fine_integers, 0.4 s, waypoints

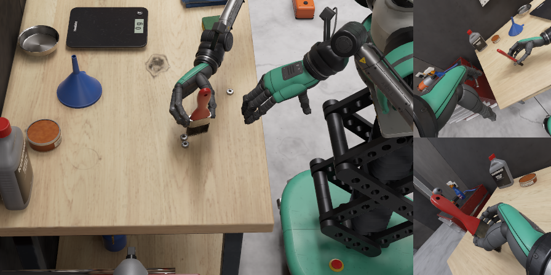R 531 173 109, -25 92 -30, 96 27 3, 45, tips 15 17 124, 21 77 125, 4 77 125, -13 77 122, -28 73 109. L 384 320 284, 0 0 -100, -100 0 0, 96, tips 15 12 123, 21 -106 124, 4 -106 125, -13 -107 122, -28 -104 102. Camera 582 1242 1271, -4 -65 -76, -100 4 3
53122,17334,10854,-11755,-15871,-8990,4490,1484,1705,12437,2112,7712,12550,430,7677,12546,-1281,7666,12182,-2775,7302,10933,38368,32026,28372,22219,-22199,-9,9600,1503,1198,12309,2110,-10565,12424,401,-10619,12530,-1256,-10691,12154,-2816,-10437,10222

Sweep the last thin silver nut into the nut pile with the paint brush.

50618,12967,10804,-13254,-15579,-9187,2999,1639,4909,11539,2002,5909,12195,401,6632,12330,-1244,7247,12079,-2769,7289,10932,38364,32077,28359,22223,-22201,-3,9600,1503,1198,12309,2110,-10565,12424,402,-10619,12530,-1255,-10691,12154,-2816,-10437,10222
